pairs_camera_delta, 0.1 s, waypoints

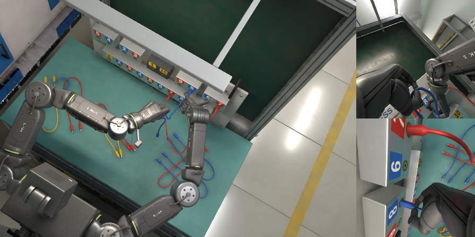R 29 -100 1607, -40 -77 49, 11 49 86, 0, tips 15 31 89, 16 44 91, 5 38 53, -8 36 46, -18 35 42. L -46 -21 1429, 54 -6 84, -66 59 47, 0, tips 15 -30 90, 16 -44 92, 5 -38 52, -8 -36 47, -18 -35 43. Base. Camera 1710, 13 -37 -92

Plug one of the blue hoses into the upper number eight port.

R: position x=+2 y=-2 z=+1 rotation rx=+0.0 ry=-0.1 rz=+0.0 grip=+1 thumb thumb_x=+3 thumb_y=+20 thumb_z=-12 index index_x=+5 index_y=-20 index_z=-15 middle middle_x=+0 middle_y=-1 middle_z=+0 ring ring_x=+0 ring_y=+0 ring_z=+0 little little_x=+0 little_y=+0 little_z=+0 | L: position x=+1 y=-1 z=+1 rotation rx=-0.3 ry=-0.2 rz=+0.1 thumb thumb_x=+2 thumb_y=-16 thumb_z=-9 index index_x=+2 index_y=+14 index_z=-10 middle middle_x=+0 middle_y=+0 middle_z=+0 ring ring_x=+0 ring_y=+1 ring_z=+0 little little_x=+1 little_y=+1 little_z=+1 | base forward=+0 left=+0 turn_left=+0.0
